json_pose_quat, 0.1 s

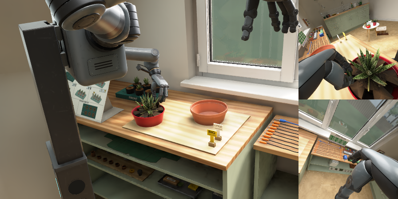R 382 -449 1361, 0 0 -100, 100 0 0, 96, tips 17 -13 122, 29 106 123, 6 107 125, -18 107 121. L 426 305 908, -32 -11 -94, -31 95 -1, 15, tips 17 -29 123, 24 -57 124, 6 -65 124, -13 -42 57. Base. Camera -189 -998 1520, 37 84 -39, 89 -44 -10
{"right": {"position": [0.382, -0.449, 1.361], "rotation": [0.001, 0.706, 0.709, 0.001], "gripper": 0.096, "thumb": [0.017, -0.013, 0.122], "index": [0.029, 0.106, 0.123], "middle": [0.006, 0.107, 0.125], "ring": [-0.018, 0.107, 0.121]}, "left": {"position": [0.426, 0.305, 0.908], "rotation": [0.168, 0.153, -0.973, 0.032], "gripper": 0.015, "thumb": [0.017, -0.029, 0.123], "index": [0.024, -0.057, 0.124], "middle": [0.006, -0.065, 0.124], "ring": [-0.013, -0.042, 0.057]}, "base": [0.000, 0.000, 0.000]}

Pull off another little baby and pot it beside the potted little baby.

{"right": {"index": [0.029, 0.106, 0.124]}, "left": {"position": [0.426, 0.305, 0.910], "gripper": 0.000, "thumb": [0.017, -0.038, 0.121], "index": [0.024, -0.053, 0.123], "middle": [0.006, -0.059, 0.122]}}
